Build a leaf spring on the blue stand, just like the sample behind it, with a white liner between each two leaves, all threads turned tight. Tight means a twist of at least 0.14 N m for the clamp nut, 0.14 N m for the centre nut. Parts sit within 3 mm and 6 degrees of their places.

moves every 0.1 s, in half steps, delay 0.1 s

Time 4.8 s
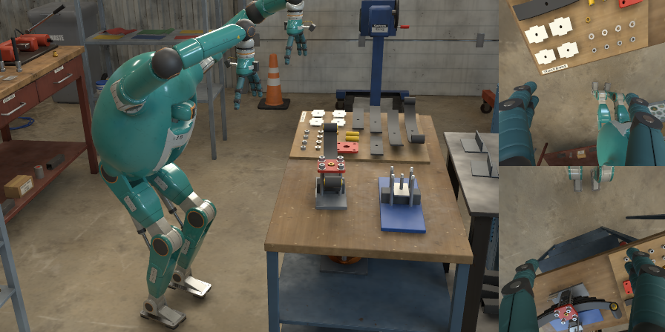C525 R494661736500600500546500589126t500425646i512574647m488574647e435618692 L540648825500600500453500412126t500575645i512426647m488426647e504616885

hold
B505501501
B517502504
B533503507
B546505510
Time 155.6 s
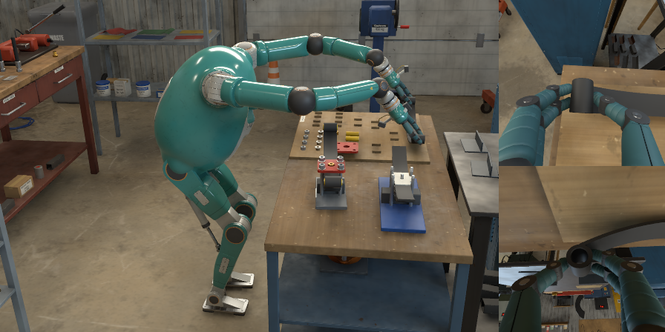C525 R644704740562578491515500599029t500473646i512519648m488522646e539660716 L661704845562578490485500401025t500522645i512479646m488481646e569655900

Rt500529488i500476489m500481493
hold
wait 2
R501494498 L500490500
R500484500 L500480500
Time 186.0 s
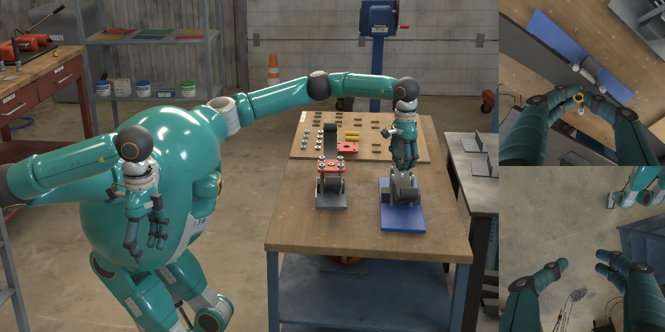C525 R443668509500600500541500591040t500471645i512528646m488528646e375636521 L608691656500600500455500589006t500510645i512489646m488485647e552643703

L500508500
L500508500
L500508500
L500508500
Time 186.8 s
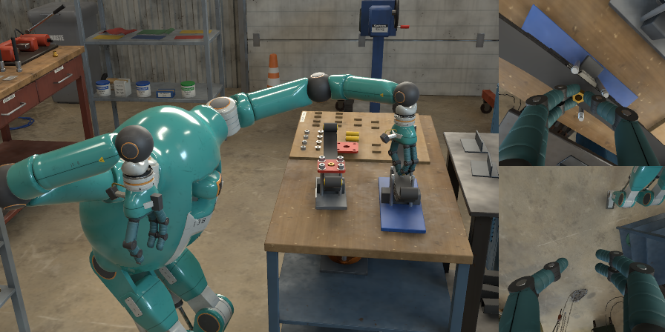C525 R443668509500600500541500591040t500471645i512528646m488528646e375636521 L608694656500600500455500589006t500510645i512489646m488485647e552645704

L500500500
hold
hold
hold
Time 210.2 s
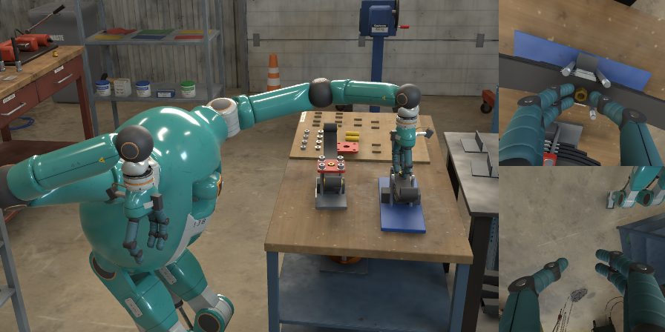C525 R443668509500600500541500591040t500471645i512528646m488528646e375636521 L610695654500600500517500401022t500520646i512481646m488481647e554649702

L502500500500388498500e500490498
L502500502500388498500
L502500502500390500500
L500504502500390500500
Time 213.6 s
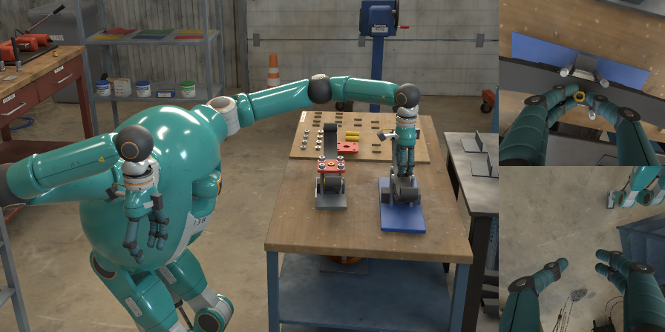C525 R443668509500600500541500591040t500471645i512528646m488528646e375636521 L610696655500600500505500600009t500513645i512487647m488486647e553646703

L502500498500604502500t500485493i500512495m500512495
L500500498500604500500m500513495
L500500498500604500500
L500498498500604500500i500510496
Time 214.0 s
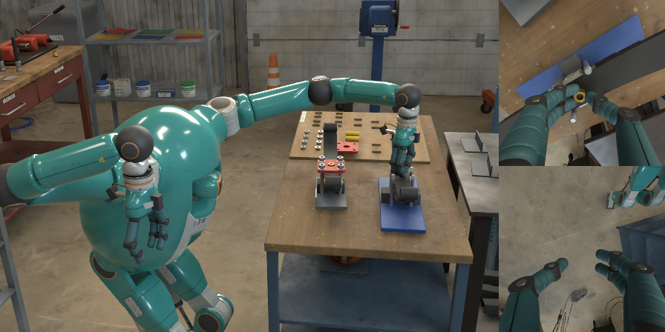C525 R443668509500600500541500591040t500471645i512528646m488528646e375636521 L610696655500600500574500567008t500513645i512489646m488487646e553647702

L500498498500606500500
L500500498500604500500
L498500498500604502500
L498500498500604502500
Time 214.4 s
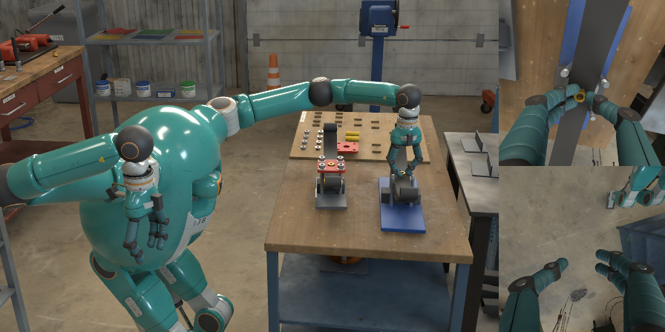C525 R443668509500600500541500591040t500471645i512528646m488528646e375636521 L610696655500600500600500495008t500513645i512489646m488487646e553648702

L498500498500604500500
L496500500500604500500
L496500500500604500500
L496500500500604500500e500494502
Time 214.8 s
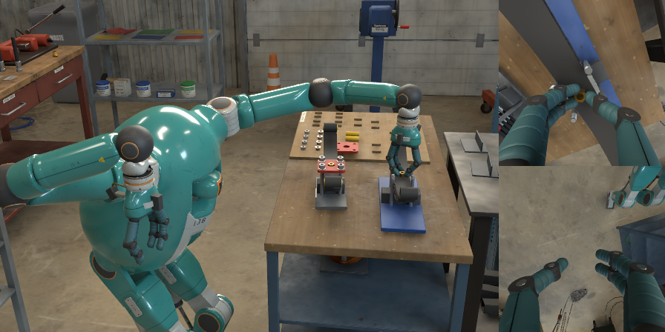C525 R443668509500600500541500591040t500471645i512528646m488528646e375636521 L610696654500600500567500426008t500513645i512489646m488487646e554649702

L496498500500604500500
L496498502502604500500
L496500502500604500500
L498500502500604502500
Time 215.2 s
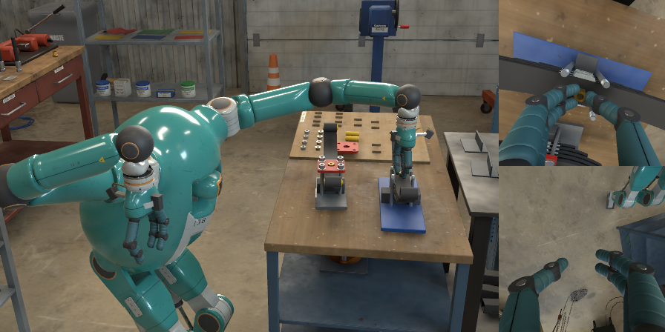C525 R443668509500600500541500591040t500471645i512528646m488528646e375636521 L610696654500600500495500400008t500513645i512489646m488487646e554648702

L498500502500604502500
L498500504500604500500
L498500504500606500500
L498500504500606500500
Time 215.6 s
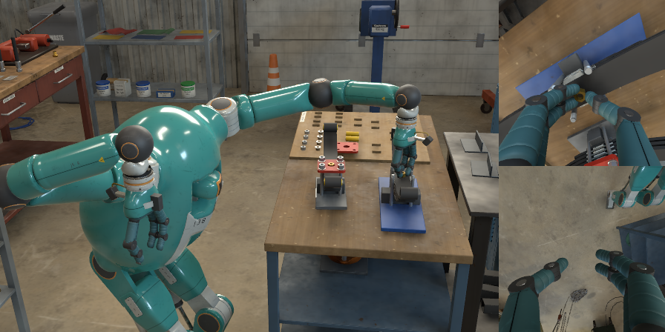C525 R443668509500600500541500591040t500471645i512528646m488528646e375636521 L609696654500600500426500433008t500513645i512489646m488487646e554649702

L498500504500604500500
L500500504500604500500
L500500504500604502500
L500500504500604502500
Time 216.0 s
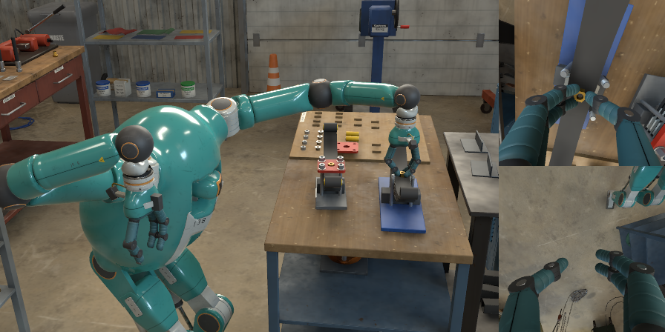C525 R443668509500600500541500591040t500471645i512528646m488528646e375636521 L609696655500600500400500505008t500513645i512489646m488487646e553650703

L500500502500596500500
L500500502500560500500
L500498502500522500500
hold
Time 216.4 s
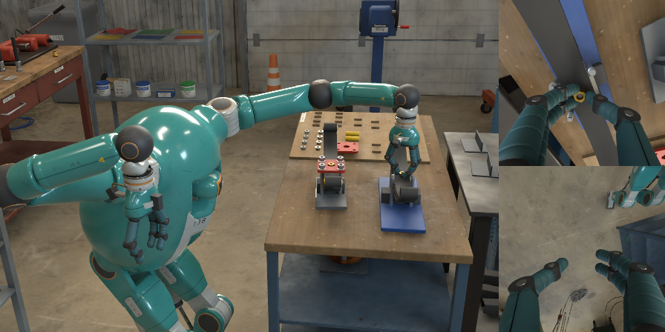C525 R443668509500600500541500591040t500471645i512528646m488528646e375636521 L609696655500600500418500557008t500513645i512489646m488487646e554650703

hold
L500498500500498500500t500489495i500507497m500509496
L500498500500496500500t500496499i500502499m500503499
Lt500501500i500499500m500499500
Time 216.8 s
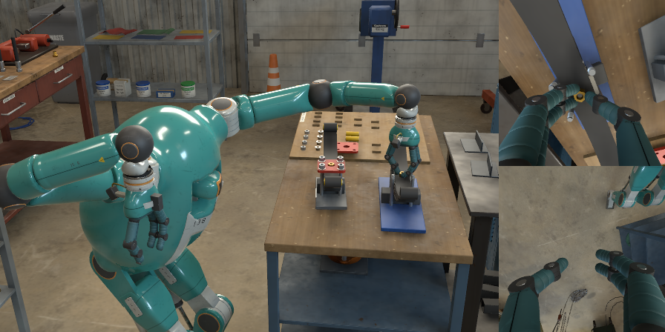C525 R443668509500600500541500591040t500471645i512528646m488528646e375636521 L609696655500600500418500557008t500513645i512488646m488487646e554650703

Lt500502500i500498500m500498500
L500498500t500503500i500497500m500497500
L500498500500492500500t500504500i500496500m500496500
L500500500500452500500t500504500i500495500
L500500498500410500500t500503500m500498500e498492500
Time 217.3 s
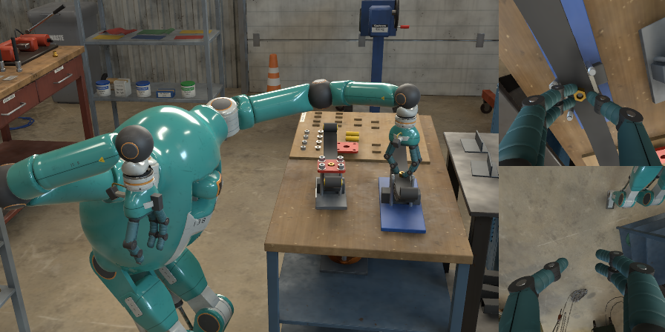C525 R443668509500600500541500591040t500471645i512528646m488528646e375636521 L609695655500600500416500554016t500516646i512485647m488483647e554650703

L500500496500392500500t500502500i500498500
L500500498500388500500
L500500498500386500500
L500500498500386498500
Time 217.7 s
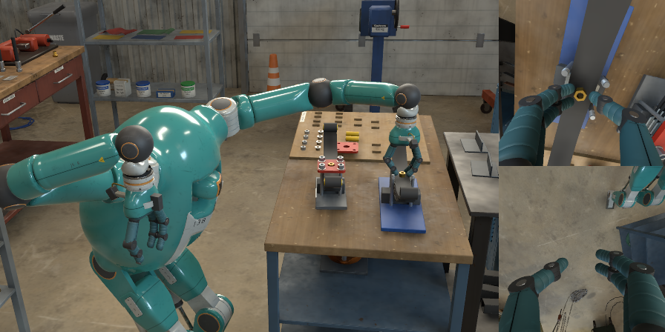C525 R443668509500600500541500591040t500471645i512528646m488528646e375636521 L609695655500600500401500483021t500519646i512481647m488481647e553649703

L502500498502386498500
L502500498500386500500
L502500498500388500500
L502500500500388500500
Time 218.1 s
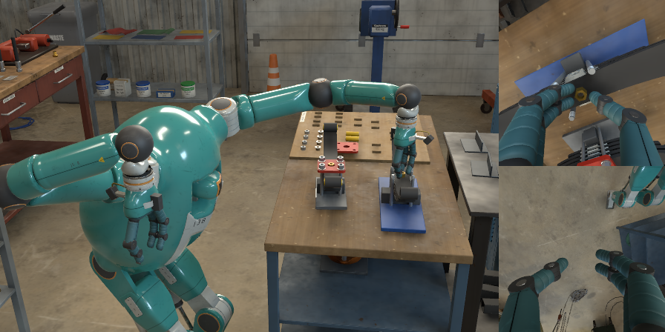C525 R443668509500600500541500591040t500471645i512528646m488528646e375636521 L609695654500600500449500414022t500520646i512481647m488481647e554649702

L502500500500386498500e498494502
L502500500500386498500
L502500500500386500500
L502502502500386500500
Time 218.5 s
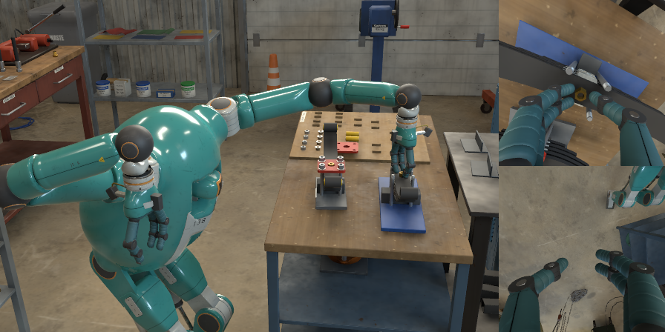C525 R443668509500600500541500591040t500471645i512528646m488528646e375636521 L610695654500600500531500405022t500520646i512481647m488481647e554648702

L502500502500388500500
L500500502500388500500
L500500502500386500500
L500500502502386500500e498492500
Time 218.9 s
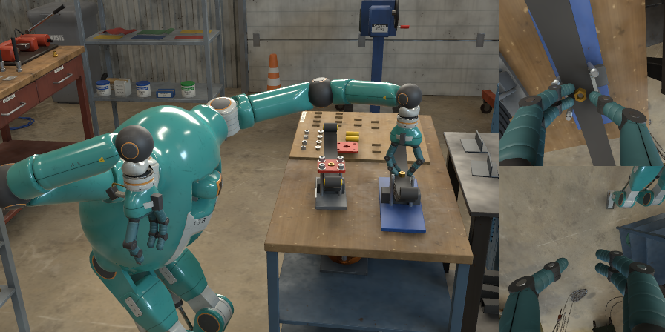C525 R443668509500600500541500591040t500471645i512528646m488528646e375636521 L610695655500600500592500460022t500520646i512481647m488481647e554648702

L500500502502388500500
L500498502500388498500
L498498502500386498500
L498500502500386500500
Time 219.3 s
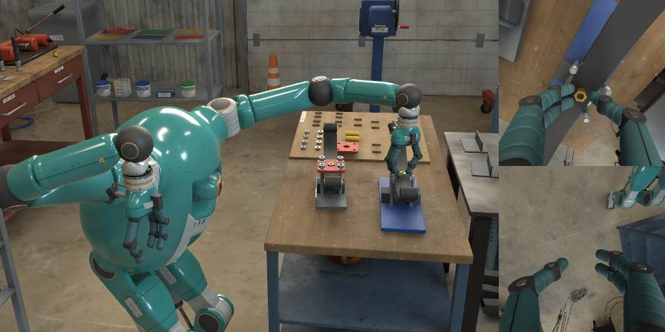C525 R443668509500600500541500591040t500471645i512528646m488528646e375637521 L610695655500600500590500543022t500520646i512481647m488481647e553647702

L500500502500386500500
L500500502500386498500
L498500500500386498500
L498500500500394500500
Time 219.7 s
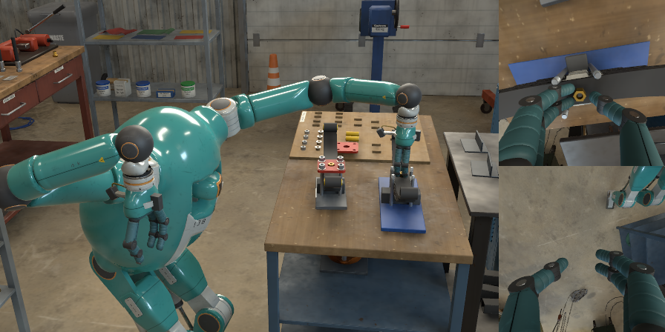C525 R443668509500600500541500591040t500471645i512528646m488528646e375636521 L610696655500600500526500596022t500520646i512481647m488481647e553647703

L498500500500434500500e498494502
hold
hold
hold
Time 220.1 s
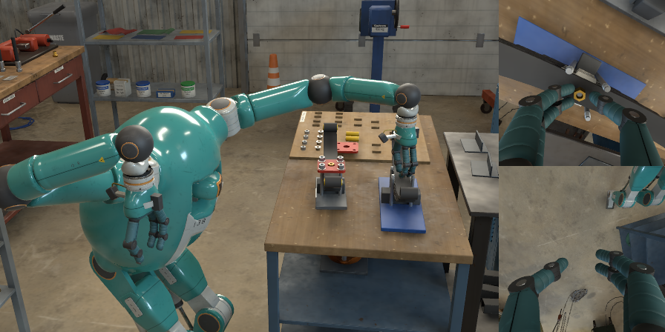C525 R443668509500600500541500591040t500471645i512528646m488528646e375636521 L609695655500600500476500597022t500520646i512481647m488481647e553646703

L500502500t500495500i500504500m500504500
Li500505500m500505500
L500502498500502500500t500495500i500505500m500505500
Lt500495500i500505500m500505500
Lt500495500i500505500m500506500
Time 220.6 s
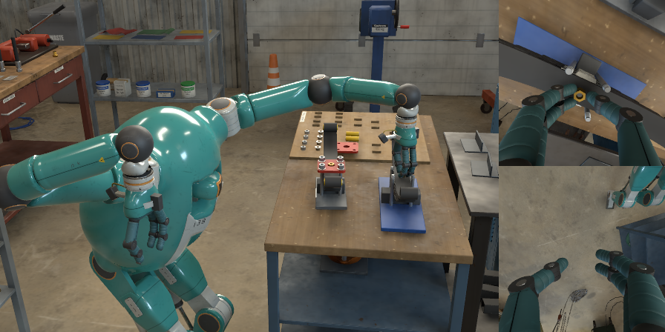C525 R443668509500600500541500591040t500471645i512528646m488528646e375636521 L609696655500600500477500597013t500515646i512485647m488485647e553646703

Lt500499500i500505500m500501500
Lt500500499i500506499
L500500502500506500500i500507499
L500502502500544500500i500507499
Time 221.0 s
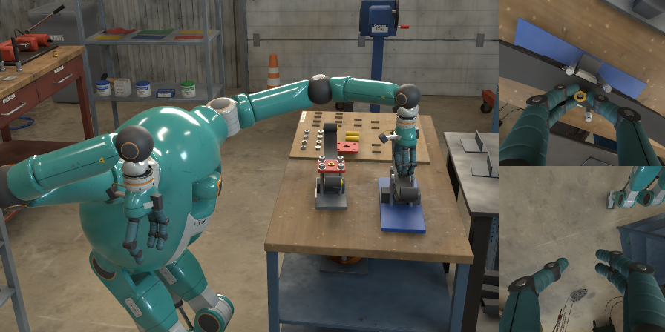C525 R443668509500600500541500591040t500471645i512528646m488528646e375636521 L609696655500600500478500597010t500514646i512488647m488487647e553646703

L502500502500584500500i500505499m500502499
L502500502500602502500t500492497i500507497m500507498
L502500500500604502500t500485494i500512494m500512495
L502500500500606500500t500481491i500516492m500516493
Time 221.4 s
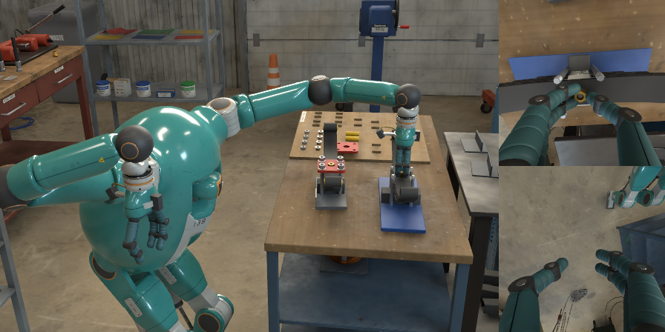C525 R443668509500600500541500591040t500471645i512528646m488528646e375636521 L610696655500600500538500593008t500513645i512490648m488488647e553647703

L502500500500606500500
L500500498500606500500t500482491
L500500498500606500500i500515493
L500500498500606500500e500494498
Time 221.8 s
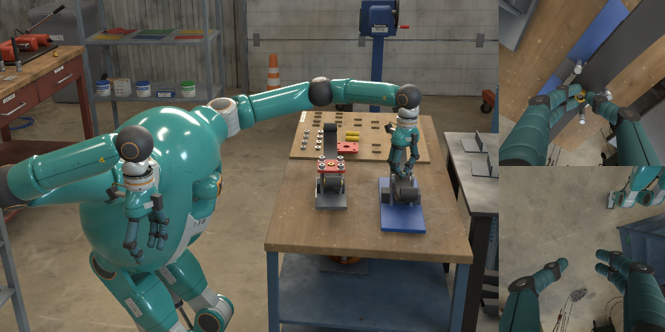C525 R443668509500600500541500591040t500471645i512528646m488528646e375636521 L610696655500600500592500538005t500512645i512491647m488489646e553648702

L500500498500606502500
L498500498500604502500
L498500498500604500500
L498500498500606500500
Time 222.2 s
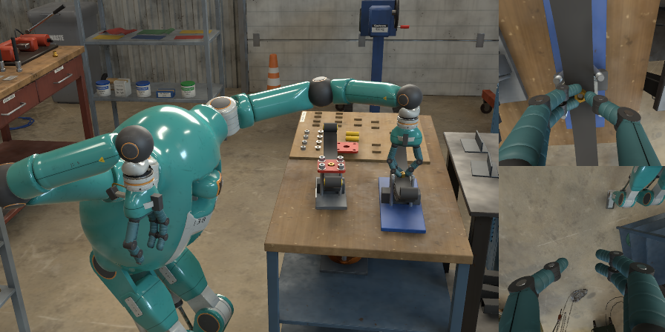C525 R443668509500600500541500591040t500471645i512528646m488528646e375636522 L610696655500600500592500461005t500512645i512491647m488489646e553648702

L496500498500606500500
L496500498500606500500
L496500500500606502500
L496498500500606502500
